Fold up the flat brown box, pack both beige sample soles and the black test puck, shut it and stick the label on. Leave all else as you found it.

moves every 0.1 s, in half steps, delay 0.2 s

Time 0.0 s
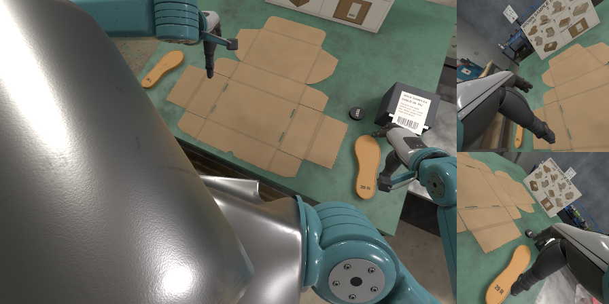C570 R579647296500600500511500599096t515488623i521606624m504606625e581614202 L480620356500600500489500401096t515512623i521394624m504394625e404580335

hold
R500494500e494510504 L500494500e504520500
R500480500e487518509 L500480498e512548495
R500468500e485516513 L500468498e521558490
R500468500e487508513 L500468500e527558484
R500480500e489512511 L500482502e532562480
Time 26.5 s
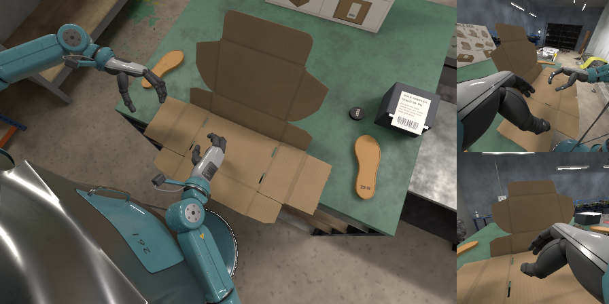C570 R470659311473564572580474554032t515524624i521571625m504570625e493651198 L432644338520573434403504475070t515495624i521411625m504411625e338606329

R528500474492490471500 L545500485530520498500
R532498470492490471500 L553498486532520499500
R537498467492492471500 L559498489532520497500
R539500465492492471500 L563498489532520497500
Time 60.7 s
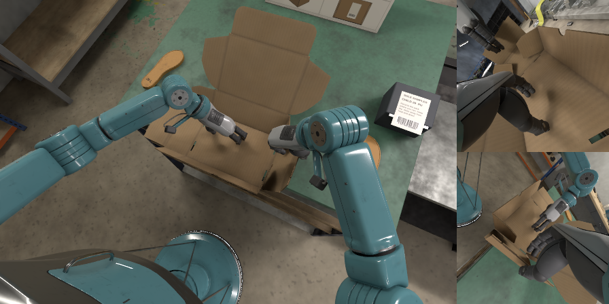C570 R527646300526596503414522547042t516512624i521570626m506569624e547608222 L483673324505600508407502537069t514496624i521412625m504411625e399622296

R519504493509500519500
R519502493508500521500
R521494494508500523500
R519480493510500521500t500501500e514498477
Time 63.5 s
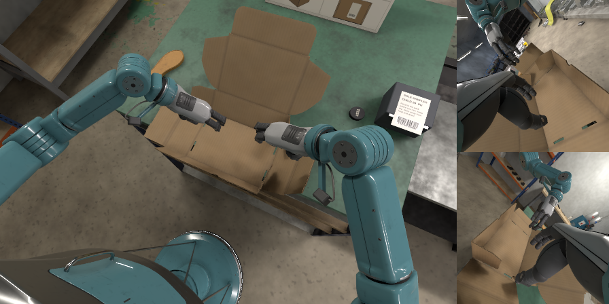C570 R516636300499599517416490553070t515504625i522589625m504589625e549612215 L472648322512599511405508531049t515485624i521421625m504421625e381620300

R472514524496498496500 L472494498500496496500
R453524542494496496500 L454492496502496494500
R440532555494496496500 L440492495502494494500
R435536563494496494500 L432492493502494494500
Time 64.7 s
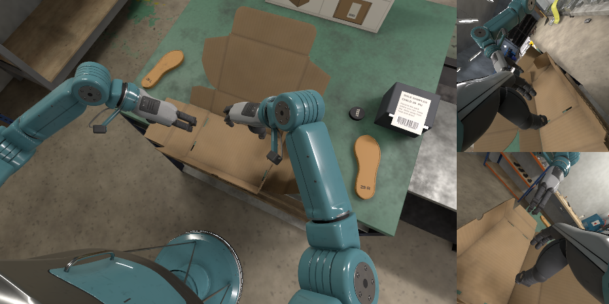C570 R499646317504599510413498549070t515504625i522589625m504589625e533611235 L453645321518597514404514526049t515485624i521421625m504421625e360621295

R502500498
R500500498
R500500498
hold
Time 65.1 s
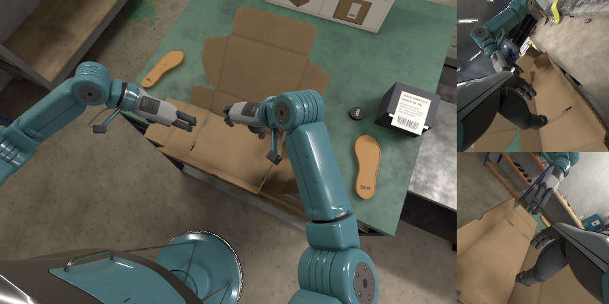C570 R499646317504599510413498549070t515504625i522589625m504589625e534611235 L454645321518597514404514526049t515485624i521421625m504421625e360621295

hold
hold
R500538500
R500574498
R498592498
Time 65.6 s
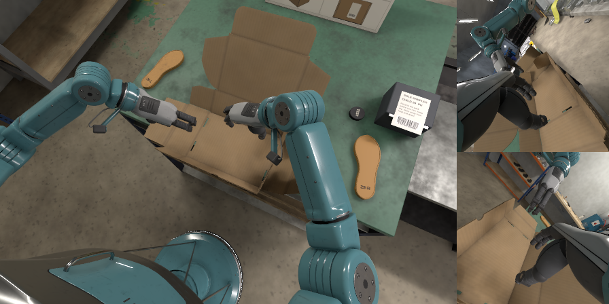C570 R499648317504599510413498549070t515504625i522589625m504589625e533612234 L454645321518597514404514526049t515485624i521421625m504421625e360621295

R498588500
R500576500
R500560498
R500550500
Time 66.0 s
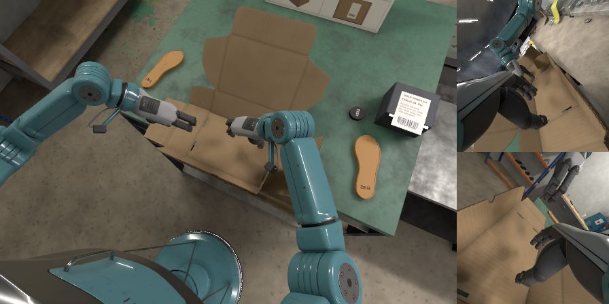C570 R499667316503600509413498549070t515504625i522589625m504589625e529619233 L454645321518597514404514526049t515485624i521421625m504421625e360621295

R500544500
R500526500
Rt500503500
Rt500502500i500499500
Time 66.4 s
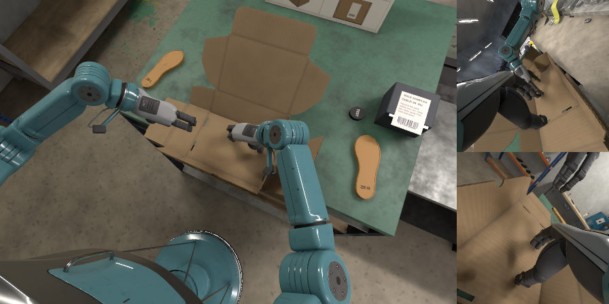C570 R498673317504599510413499549072t515502624i521589625m504589625e527621233 L453645320518597514404514526049t515485624i521421625m504421625e360621295

Rt500506500i500497500m500499500
Rt501510501i499494500m500498500 L494502502502500498500
Rt501509501i499495501 L458512499507498492500
Rt500507501i500496501m500499500 L418524496511498489500
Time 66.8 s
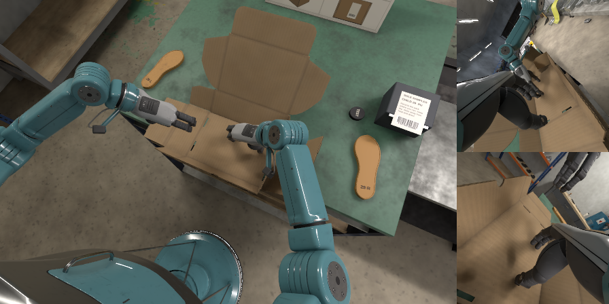C570 R498673317504599510413499549072t515502624i521589625m504588625e527621233 L453645320518597515404514526049t515485624i521421625m504421625e359621295

Rt500505500i500498500 L400524474515498491500
Rt500504500i500499500m500501500 L403520452516498495500
Rt500506500i500499500 L414522439520498498500
Rt500505500 L427530438520498498500
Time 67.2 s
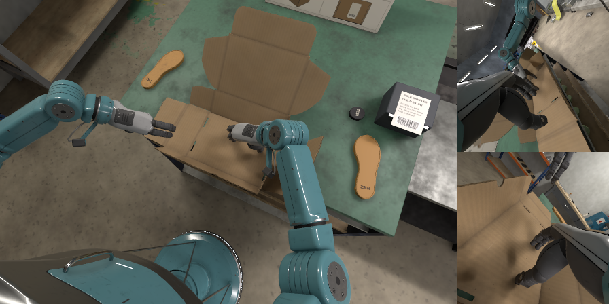C570 R498673317504599510413498549071t515502624i521588625m504587625e527621233 L434649315524594525405518526050t515485624i521421625m504421625e336617284

L457560455514498497500
Rt500503500i500499500 L490590477508500499500
R502520498i501500500m500501500 L506600498
L511584513502500500500
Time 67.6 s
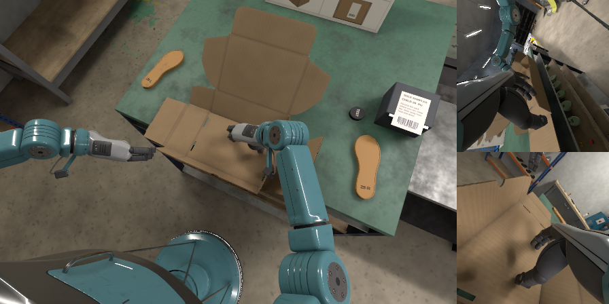C570 R499673317504599510413498549071t515502624i521588625m504588625e527621233 L425661306526590536405516526050t515485624i521421625m504421625e324611273

L517542543500500500500
L527500570496500502500
L540476577490500503500
L553468566486502505500
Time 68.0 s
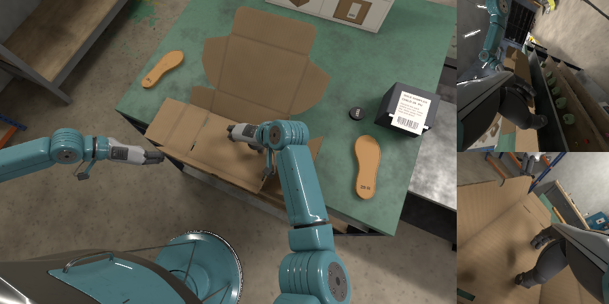C570 R499673317504599510413498550071t515502624i521588625m504589625e527621233 L428671314525590536405516527050t515485624i521421625m504421626e331619275

L569470541480502504500
Ri500501500 L579474516475502506500
Rt500503501 L583482492469504508500m500499500
L580492478467504509500
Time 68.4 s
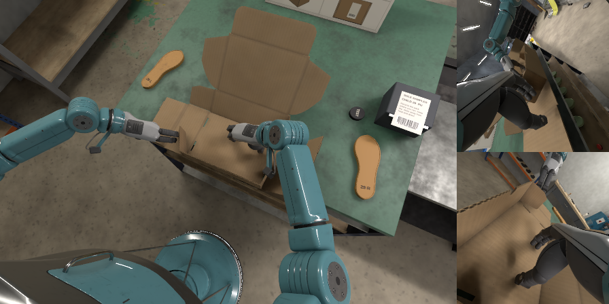C570 R499673317504599510413498550071t515502624i521588625m504589625e527621233 L441665322523595523405517526049t515485624i521421625m504422625e347624286

L571504461469504516500m500498499
L560510447473504518500i500499500m500499500
L539512437481502515500
L519506439491500511500i500498500
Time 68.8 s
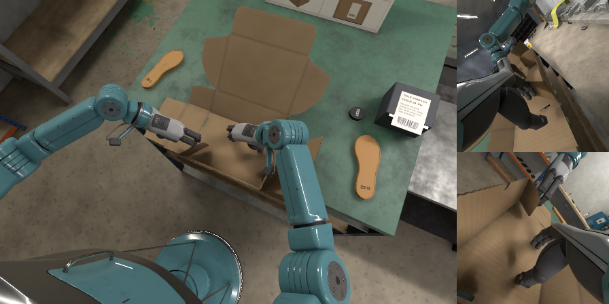C570 R498673317504599510413499550071t515502624i521588625m504589625e527621233 L456665313513599500404513526050t515486624i521422625m504420625e364627292

L505470460m500501500
L503430486
L500412500i501499500
Ri500500501 L500416500500500500500
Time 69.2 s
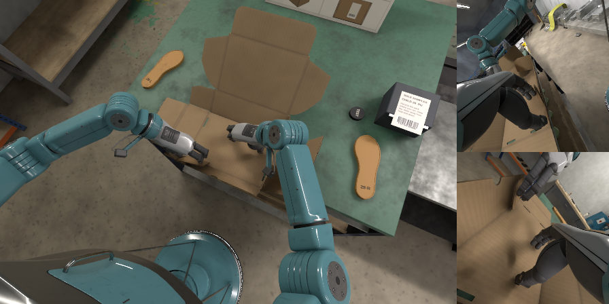C570 R498673317504599510413499549071t515502624i521588625m504589625e527621233 L458659304508600497404509525050t515486624i521420625m504420625e365626293

L493444485506492496500i500501500
Rt500504500 L487474467513484493500
Rt500506500i500499500m500499500 L476502448515482491500
Rt500509500i500497500m500498500 L473516438515482491500
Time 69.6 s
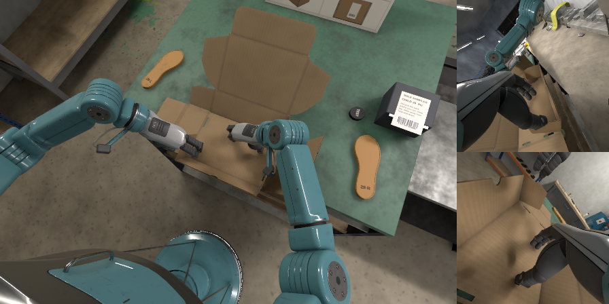C570 R499673317504599510413498549071t515502624i521588626m504589625e527621233 L456646301511599502403510520050t515486624i521420625m504421625e362623294

L473528436515480489500
Rt500507501i500498500 L476534442517480489500
Rt500506501i500499500m500501500 L486550469511488493500
Rt500505501 L498564500504494496500
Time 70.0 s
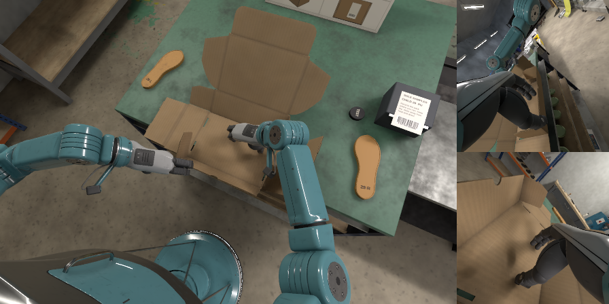C570 R499673317504599510413498549070t515502624i521588626m504587625e527621233 L451651288517597516402516507050t515486624i521421625m504421625e351628284

Rt500504500 L510560529
Ri501500500 L519544546
L525522560
L527500564
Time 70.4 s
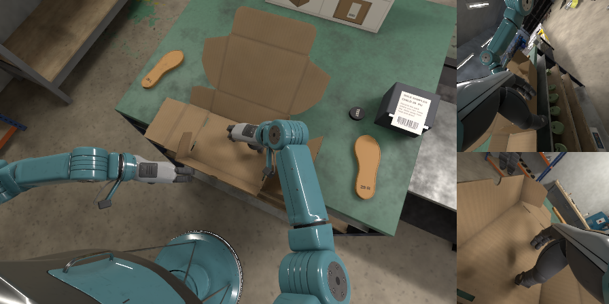C570 R498673317504599510413498549071t515502624i521588625m504588625e527621233 L452662292518597518402517505050t515486624i521421625m504421625e350631280

Rt500503501m500501500 L515468541
L497440510
L485426489m499498500
L481434480
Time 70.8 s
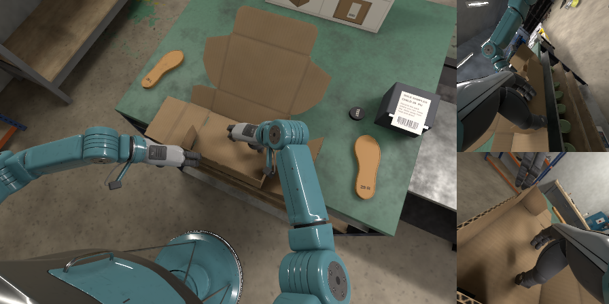C570 R499673317504599510413499550071t515502624i521588625m504589625e527621233 L455657300518597518402517505050t515486624i521421625m504421625e353628286

Rt500504500 L489460485
Rt500506500i500498500m500499500 L496486496
hold
Ri500498500
